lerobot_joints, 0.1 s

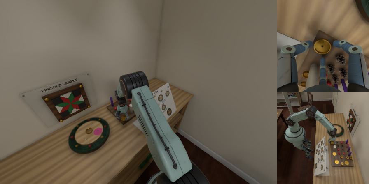R joints 19 52 82 2 41 -17, 549 -192 55, 0 0 -100, 100 -5 0, 64, tips 0 -40 146, 35 20 147, -35 20 147. Torso joints 315. Base. Camera 30 148 782, 56 -57 -60, -71 -70 0
{"j1.pos": 18.9, "j2.pos": 51.8, "j3.pos": 82.3, "j4.pos": 2.2, "j5.pos": 41.4, "j6.pos": -17.3, "grip.pos": 45, "thumb_x.pos": 0.0, "thumb_y.pos": -40.3, "thumb_z.pos": 146.2, "index_x.pos": 34.9, "index_y.pos": 19.9, "index_z.pos": 146.6, "middle_x.pos": -34.8, "middle_y.pos": 19.9, "middle_z.pos": 146.6, "t1.pos": 314.9, "forward.pos": 0.0, "left.pos": 0.0, "turn_left.pos": 0.0}

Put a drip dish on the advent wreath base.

{"j1.pos": 18.9, "j2.pos": 52.3, "j3.pos": 82.2, "j4.pos": 2.2, "j5.pos": 40.9, "j6.pos": -17.4, "grip.pos": 45, "thumb_x.pos": 0.0, "thumb_y.pos": -40.5, "thumb_z.pos": 146.3, "index_x.pos": 34.9, "index_y.pos": 20.0, "index_z.pos": 146.1, "middle_x.pos": -34.9, "middle_y.pos": 20.0, "middle_z.pos": 146.1, "t1.pos": 314.9, "forward.pos": -0.2, "left.pos": 0.1, "turn_left.pos": 0.0}
